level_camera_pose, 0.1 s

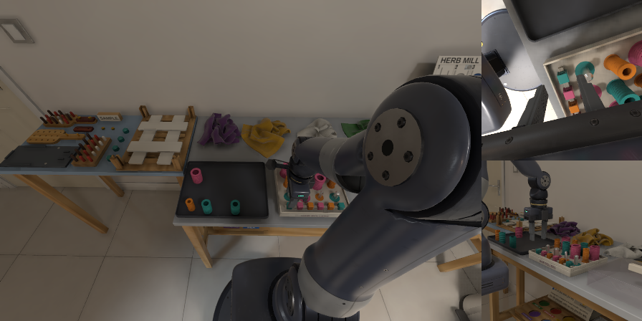R 164 577 324, -1 100 0, 5 0 100, 45. Base. Head 0 50. Camera 1472, 0 77 64, 100 0 0
R541644331499600500505500600045 B500500500 E500500

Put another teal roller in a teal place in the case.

R532641331500600500519500598048
